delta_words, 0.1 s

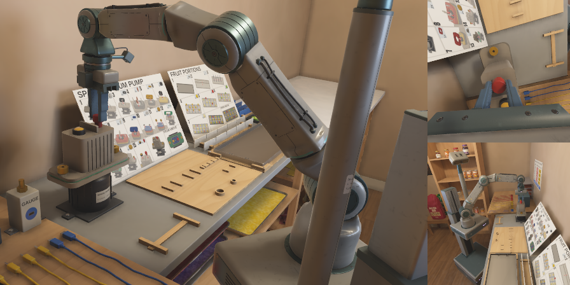R -269 313 955, 0 100 0, 77 0 -63, 26. Base. Camera 563, 3 35 93, 100 -9 0

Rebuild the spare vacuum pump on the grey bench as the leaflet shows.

R right 1 cw 30 close 26 B500500500
